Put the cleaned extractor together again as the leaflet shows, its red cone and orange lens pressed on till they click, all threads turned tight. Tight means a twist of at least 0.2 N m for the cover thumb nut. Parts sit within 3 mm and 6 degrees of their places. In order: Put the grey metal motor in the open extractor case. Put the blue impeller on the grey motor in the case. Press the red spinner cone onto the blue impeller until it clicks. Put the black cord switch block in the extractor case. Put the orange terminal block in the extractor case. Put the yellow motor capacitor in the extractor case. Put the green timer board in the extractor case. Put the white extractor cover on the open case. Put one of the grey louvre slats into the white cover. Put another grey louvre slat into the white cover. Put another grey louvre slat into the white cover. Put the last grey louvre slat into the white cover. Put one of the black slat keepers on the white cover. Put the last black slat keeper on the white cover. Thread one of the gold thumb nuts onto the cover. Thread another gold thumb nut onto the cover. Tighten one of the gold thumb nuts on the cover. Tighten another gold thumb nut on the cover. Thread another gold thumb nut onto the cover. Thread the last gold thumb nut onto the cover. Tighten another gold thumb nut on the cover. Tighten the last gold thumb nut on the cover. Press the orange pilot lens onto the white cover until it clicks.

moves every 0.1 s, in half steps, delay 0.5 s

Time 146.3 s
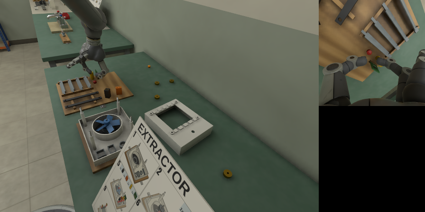C539 R421615453480598506407479531023t500475658i530625657m500522660r470625657e420492368

hold
hold
R500514500
R498530500
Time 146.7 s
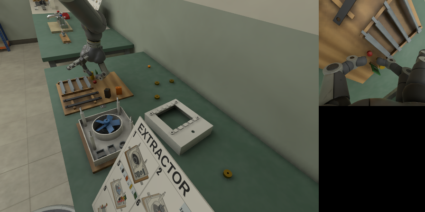C539 R421617453480598507407479531023t500475658i530625657m500522660r470625657e420493368

R498536500
R500532498
R500518498
hold
hold
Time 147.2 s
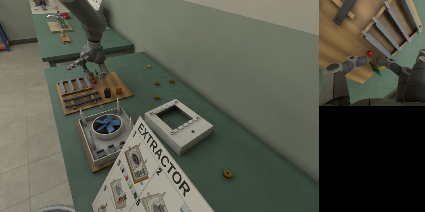C539 R421618453480598507407479531023t500475658i530625657m500522660r470625657e420493368

Rt500505500m500496500
Rm500495500
Rt500505500m500495500
Rt500504500m500495500
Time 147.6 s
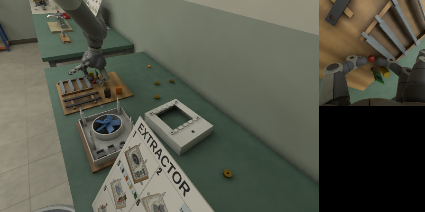C539 R421624452480598507407479531023t500475658i530625657m500522660r470625657e421497370

Rt500503500m500495500
Rt500503500m500495500
Rt500499499m500499499
Rt500501498i500498501m500497497r500498502
R500498500i500495505m500496497r500495505
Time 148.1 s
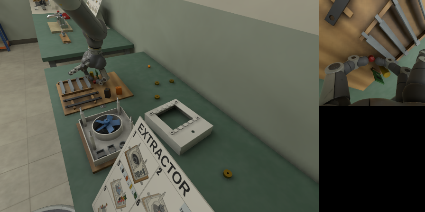C539 R421624452480598507407479531015t500479658i530625657m500518660r470625657e421497370

R500482500t500503499i500493506r500493506
R502464496i500492506r500493506
R511448475500504500500i500492506r500493505
R521444452500508500500t500502499i500493505r500495504
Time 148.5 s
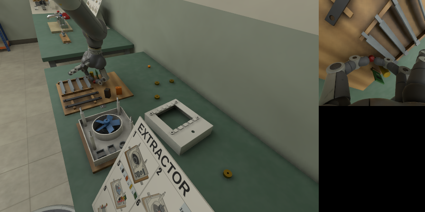C539 R421624452480598507407479531010t500481659i530625657m500515661r470625657e421497370

R531456427500512500500i500492505
R539474411500516502500i500493505r500496503
R542484406500516502500i500494504r500498501
R542484404498516500500
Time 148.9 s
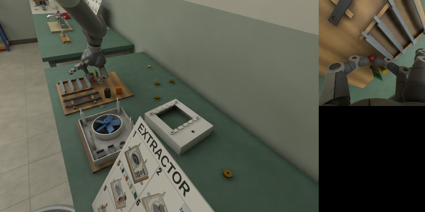C539 R421621452480598507407479531011t500481658i530618663m500515660r470619662e421495369

R540484403498516500500r500499500
R540484405498516502500r500497502e506456444
R542484406498516502500r500495503
R542484406498516500500
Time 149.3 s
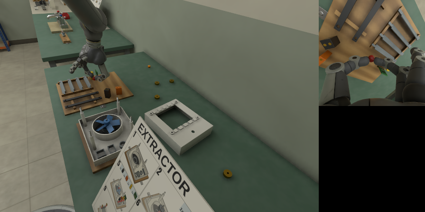C539 R427611438481598509411479539010t500481658i530609669m500515660r470614666e423480357

R542484404498516500500
R542484404498516500500r500498501
R542486406498516500500
R539486407500516502500
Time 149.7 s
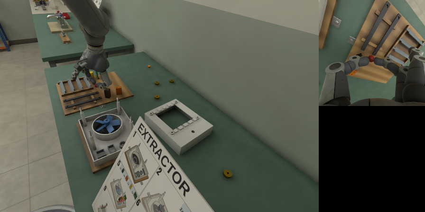C539 R436608416482598512416479550011t500481658i530606671m500515660r470611668e426469344

R540484405500516502500
R540486405498516500500
R537496415498514500500
R531508429498512500500
